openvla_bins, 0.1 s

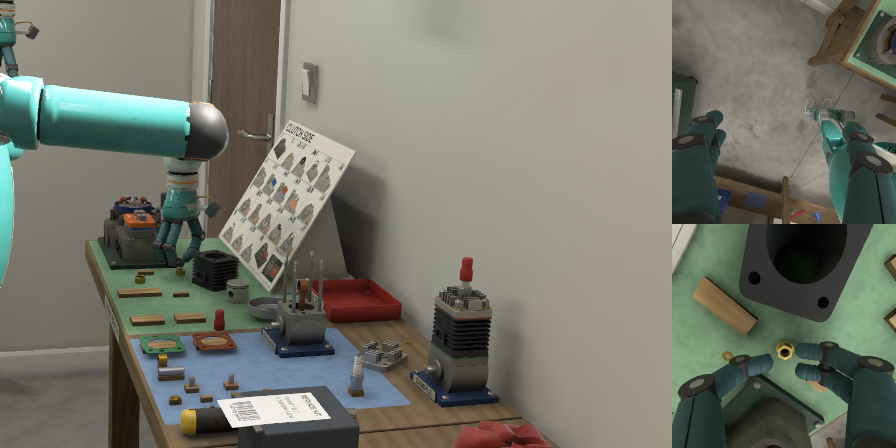R -295 76 1921, -5 97 22, -44 18 -88, 21, tips 0 -19 130, 12 19 131, -12 18 131. L -714 -292 2152, -6 97 22, 63 21 -75, 126, tips 0 75 145, 12 -74 147, -12 -74 147. Base. Camera 544, 6 -97 -22

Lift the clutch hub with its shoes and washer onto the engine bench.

127 114 127 128 136 130 42 128 128 128 128 128 128 128 128 128 128 128 128 128 128 128 255 128 128 128 128 128 128 128 128 128 128 128 128
